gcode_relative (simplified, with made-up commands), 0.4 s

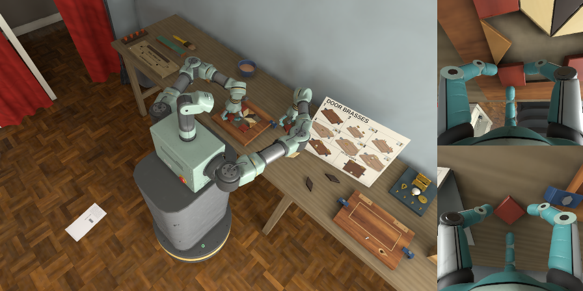R 646 -155 854, 1 0 -100, 31 95 0, 67, tips 0 -41 144, 36 20 144, -36 21 144. L 438 127 847, -2 10 -99, 33 -94 -10, 47, tips 0 33 137, 28 -16 134, -26 -15 135. Base. Camera -337 -496 1995, 42 38 -83, 71 -70 4

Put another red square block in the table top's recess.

T1 G91 G1 X-0.9 Y-0.7 Z-18.6 A0.0 B0.0 C0.0 S52.2
T1 M100 (thumb) 0.0 3.5 -5.1
T1 M100 (index) -4.5 -2.4 -5.9
T1 M100 (middle) 4.5 -2.4 -5.9
T2 G91 G1 X0.1 Y0.7 Z10.2 A0.0 B0.0 C0.0 S54.8
T2 M100 (thumb) 0.0 9.7 5.6
T2 M100 (index) 9.1 -7.1 7.2
T2 M100 (middle) -6.3 -3.2 6.4
